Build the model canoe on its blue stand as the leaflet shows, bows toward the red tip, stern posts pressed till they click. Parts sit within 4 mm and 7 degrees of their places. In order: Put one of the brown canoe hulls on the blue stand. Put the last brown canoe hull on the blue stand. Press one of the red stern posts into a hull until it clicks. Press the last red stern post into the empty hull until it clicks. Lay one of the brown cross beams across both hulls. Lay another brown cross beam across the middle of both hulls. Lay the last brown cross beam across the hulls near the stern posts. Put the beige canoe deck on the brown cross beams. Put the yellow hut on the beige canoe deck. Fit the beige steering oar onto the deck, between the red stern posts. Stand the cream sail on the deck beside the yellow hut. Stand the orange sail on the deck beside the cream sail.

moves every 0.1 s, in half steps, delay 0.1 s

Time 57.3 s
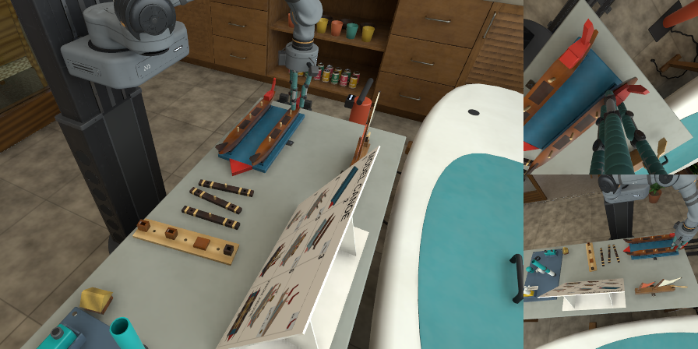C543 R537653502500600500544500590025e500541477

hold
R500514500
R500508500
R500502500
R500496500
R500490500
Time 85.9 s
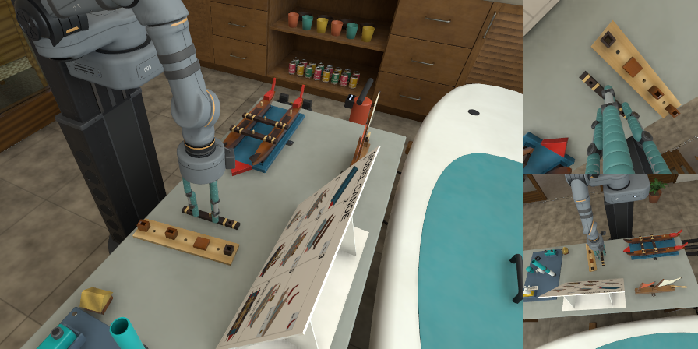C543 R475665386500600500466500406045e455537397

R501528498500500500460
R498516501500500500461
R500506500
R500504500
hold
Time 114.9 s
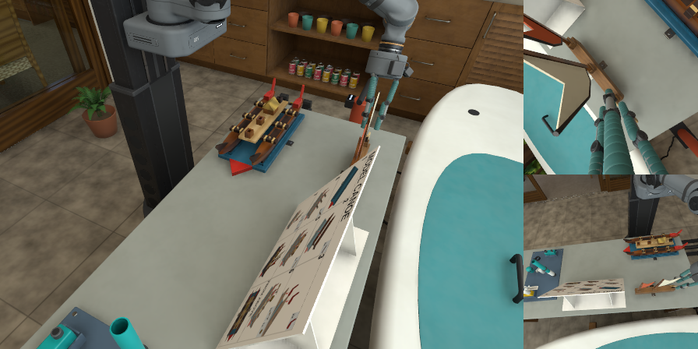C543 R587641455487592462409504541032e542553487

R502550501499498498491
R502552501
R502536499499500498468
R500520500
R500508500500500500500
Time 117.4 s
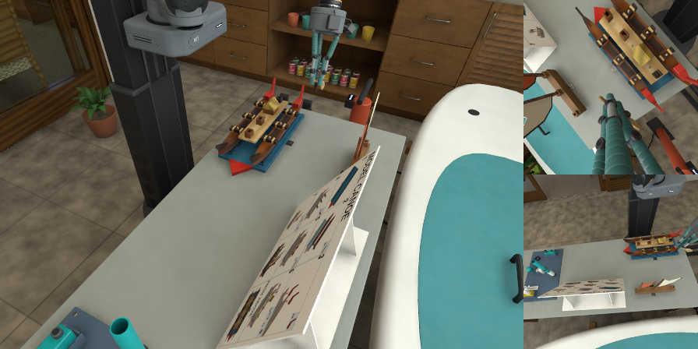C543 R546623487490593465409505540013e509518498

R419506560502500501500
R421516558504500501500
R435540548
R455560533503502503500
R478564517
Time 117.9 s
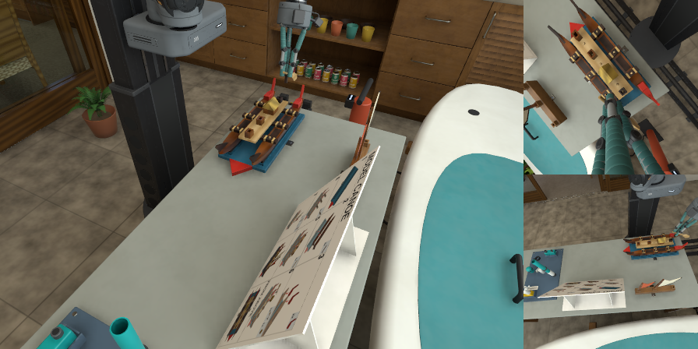C543 R524629503490594467409505540013e499517508

R493552506
R499528502
hold
R500500500
hold
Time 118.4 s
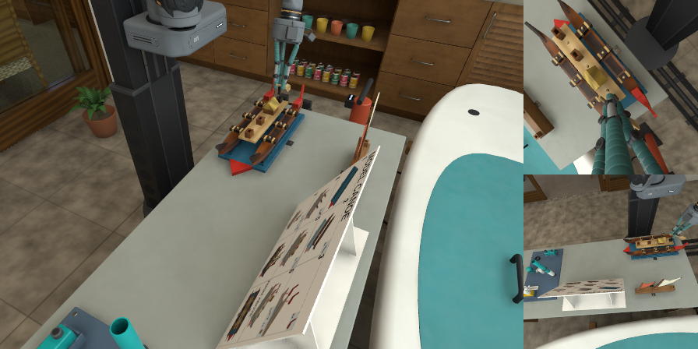C543 R522638505489594468409503541013e502521510

hold
hold
R501510498499498496500e492510500
R501518498498498494500
R500514500
R503506503501500498500
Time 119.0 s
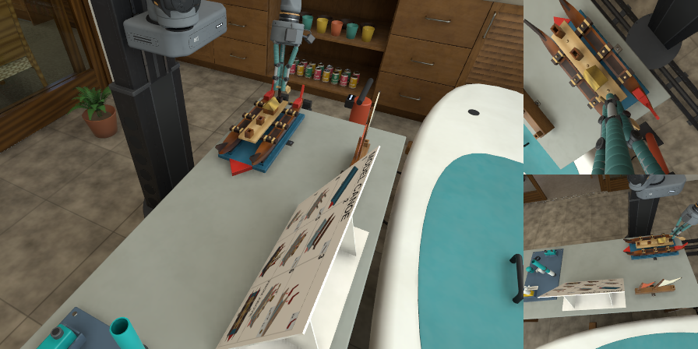C543 R522640504491594467409505540013e500523510

R501504502
hold
R498502499
R501502498
hold
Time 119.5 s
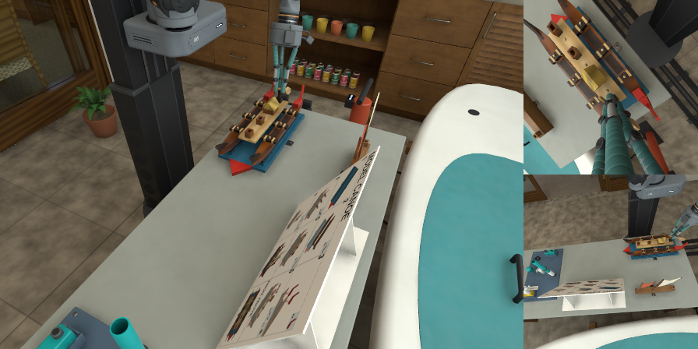C543 R522641504492594467409506540013e500523510

R502502499
R502502501
R501504502
hold
R500504500
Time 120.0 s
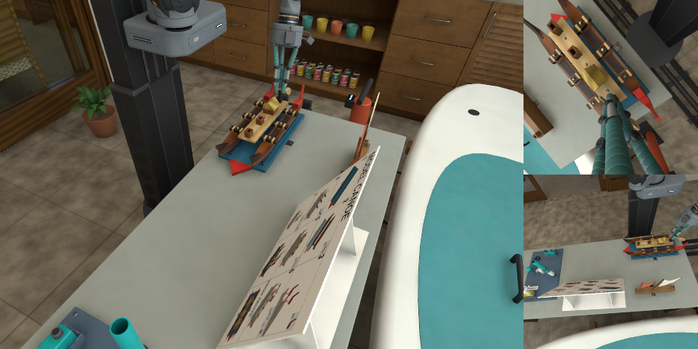C543 R522641504492594467409506540013e501523510

hold
hold
hold
R500510500
R499518498
R500514500
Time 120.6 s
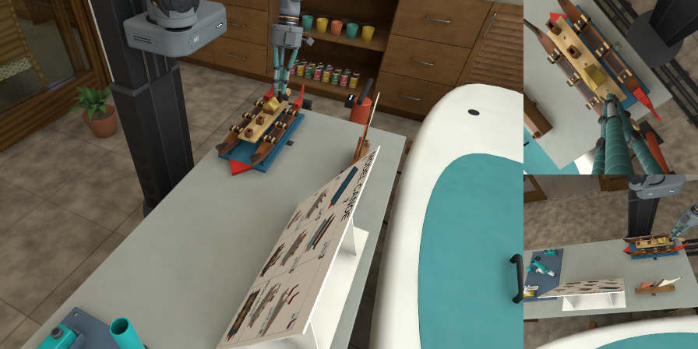C543 R522643504492594467409506540013e501525511

hold
hold
hold
R499498498500500500513
hold
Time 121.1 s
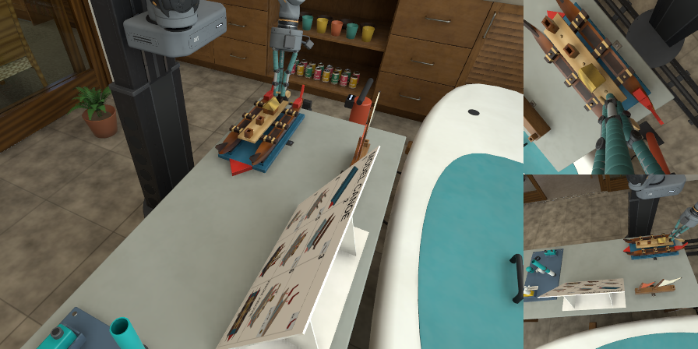C543 R522645504492594467409506540013e502526511

hold
hold
hold
R501494502
R501466502
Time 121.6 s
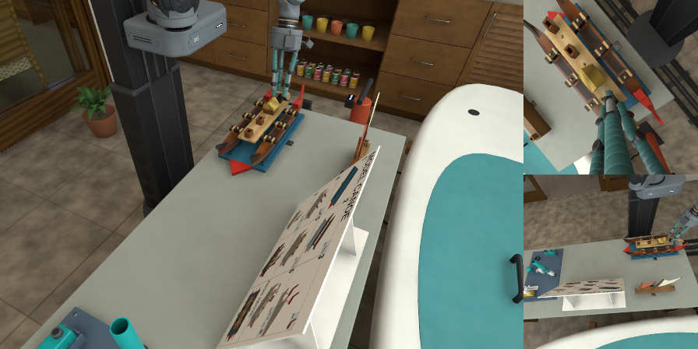C543 R522644504492594467409506540026e501525511

R501434498500498500500
R506414492500490500500
R513408482502482501500
R529424465505466503500
R539446447505450505500
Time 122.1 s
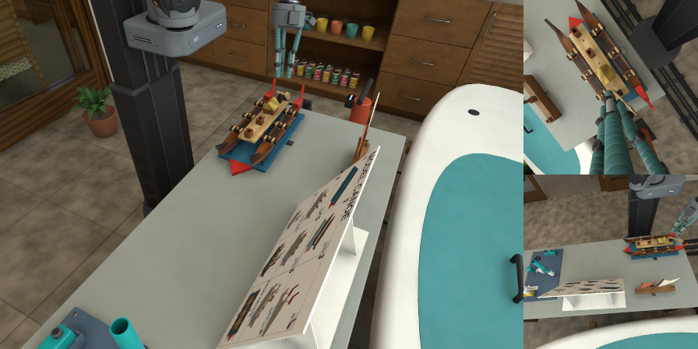C543 R526623500497595469404505526026e493510502

R544464442505444505500
R542474444505442505500
R543478446507442504500
R543478446507442504500
R542480444507442504500
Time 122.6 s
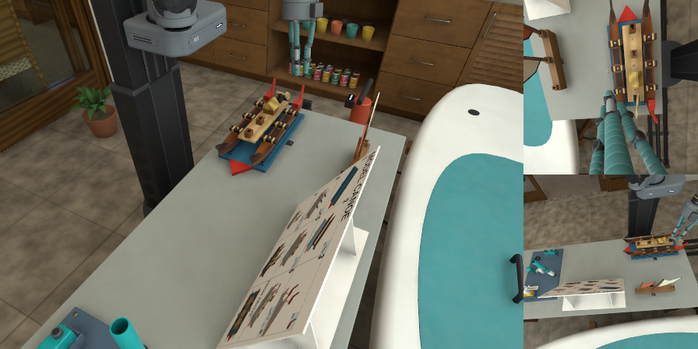C543 R536615486507597476403501478026e490505492

R543482446505442505500
R544484444505442505500
R544484444504442505500
R544486444504442507500
R542488444502440508500
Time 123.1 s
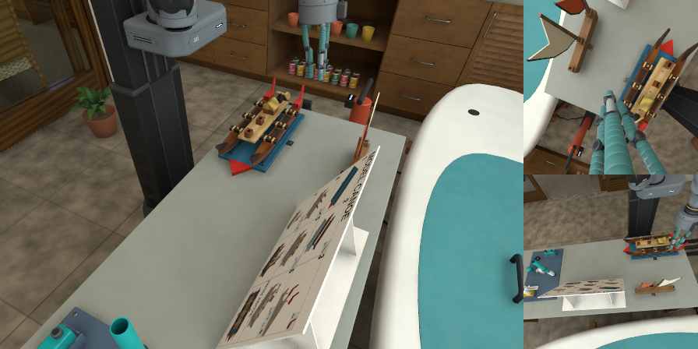C543 R548610471512598486429499430026e490504480

R542492444502440506500
R542492444502442506500
R542494444500442508500
R542494444498440509500
R540496445498440509500
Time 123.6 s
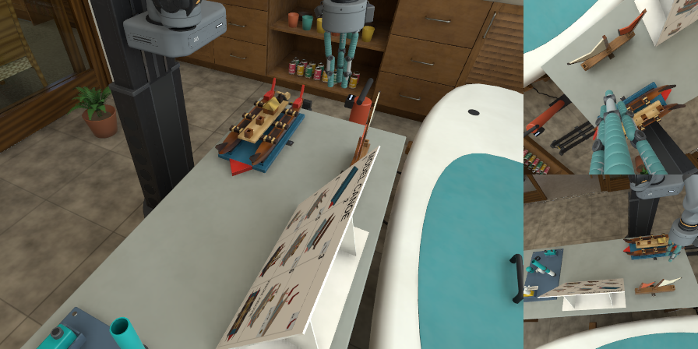C543 R559608455509599495476497403026e499509470

R540496445498442509500
R540498443498442509500
R542498442498442507500
R542500444498444507500
R539500447498446507500
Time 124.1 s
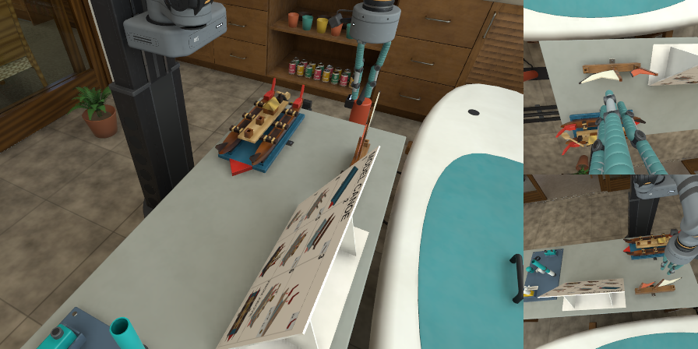C543 R571607439502600497531497405026e513520462

R532500458497456505500
R524498468497470503500
R514498484496484501500
R505500495
hold
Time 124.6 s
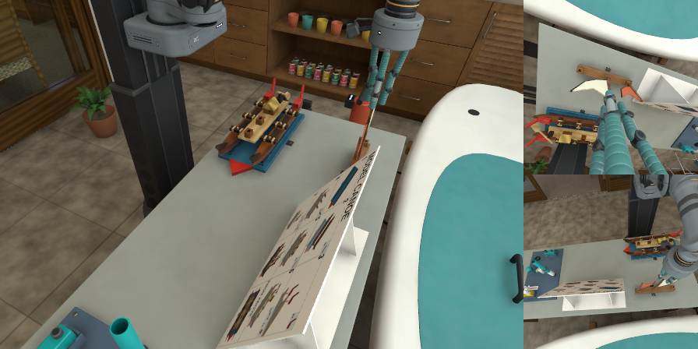C543 R577607431499600496557497418026e524532459

R499498498
hold
hold
R498522501501500502500
R498542499501502504491
R499548498
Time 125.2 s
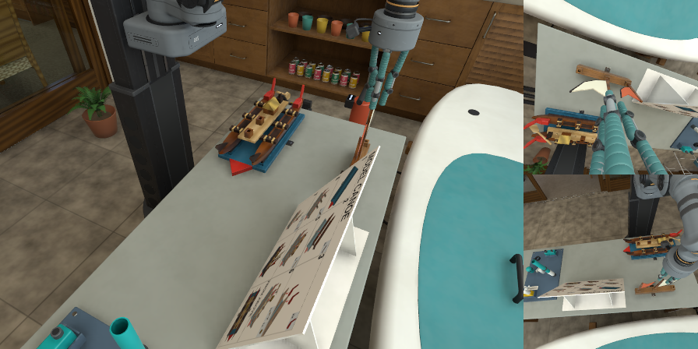C543 R576609431499600496557497418026e524533459

R500542500
R498534501
R500526500499500498483
R502516499
hold
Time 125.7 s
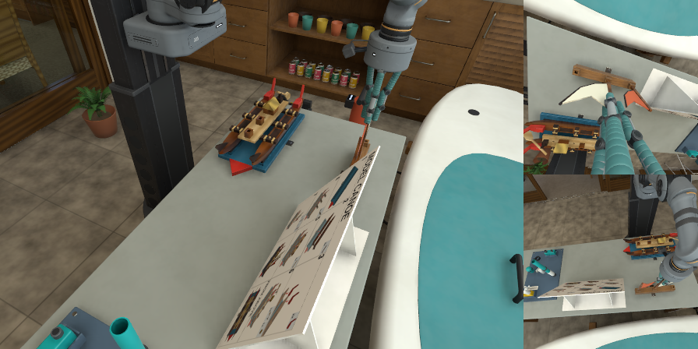C543 R576619431498600496557498418014e525537457

hold
hold
hold
R500498500
R500484500
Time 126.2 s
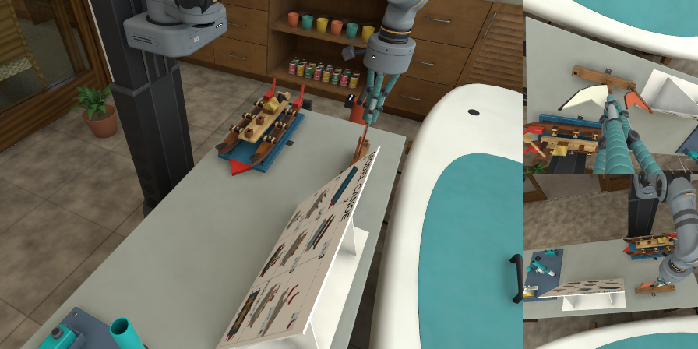C543 R576620431498600496557498418007e525537457

R499464502
R492440509
R481430514
R452450528e450440508
R421478543502500501500e424426509
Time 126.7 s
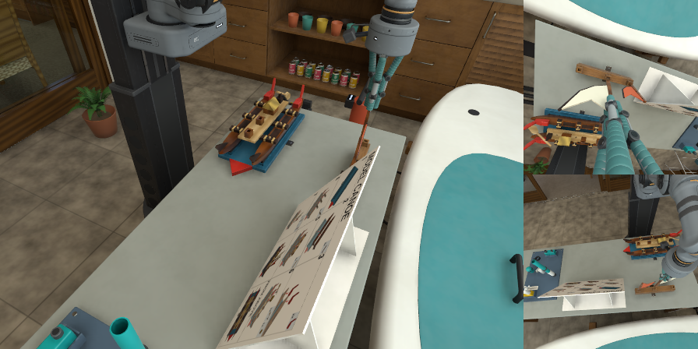C543 R575609432499600496557497418007e522530459

R405492552506500498500e410424511
R401496555
R401500555504500501500
R403500555505500503500
R405500554
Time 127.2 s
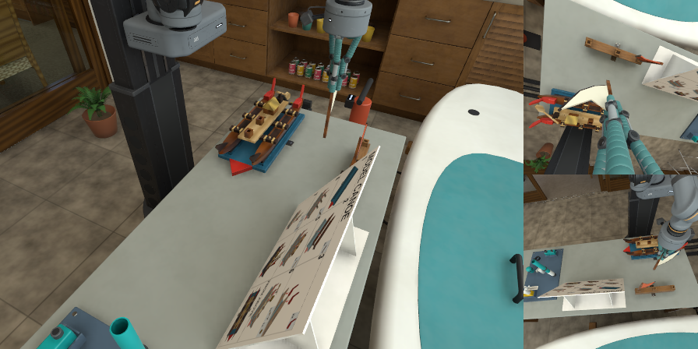C543 R551606446500600497557498418007e498510464

R405500552504500501500
R403500555
R403498555
R407498553
R410500550
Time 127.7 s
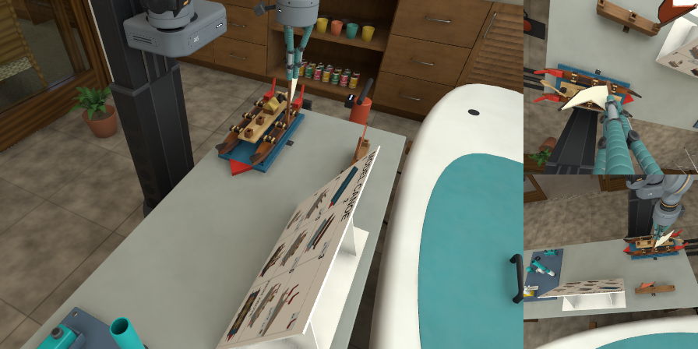C543 R522606462501600499557499418006e471497472

R427500542
R448500529
R473500516
hold
R500500500
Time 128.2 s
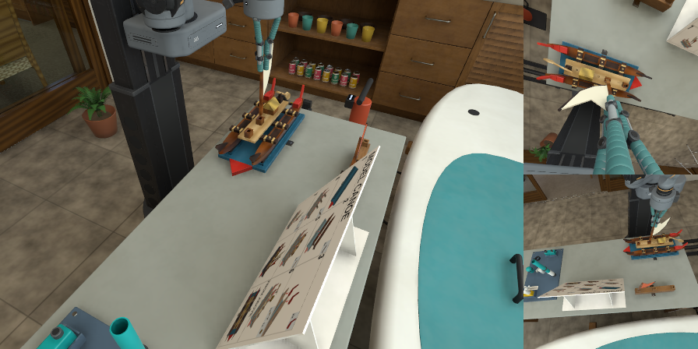C543 R507606471500600500557500418006e462494474

hold
R500502500
R502510499500504500500
R501520498500508500500
R501524498500506500500
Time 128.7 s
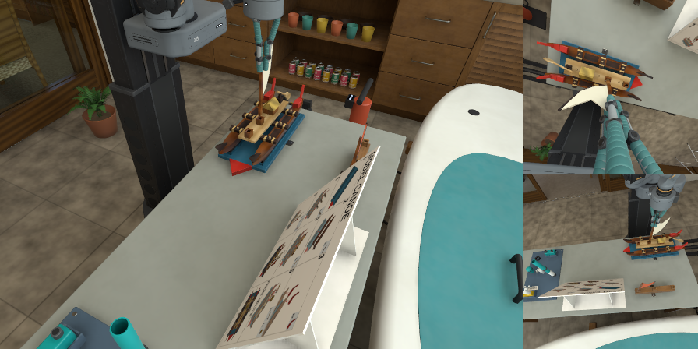C543 R507607471500600500556500417006e463494474

R499522498
R500522500
R500522500
R500516500
hold
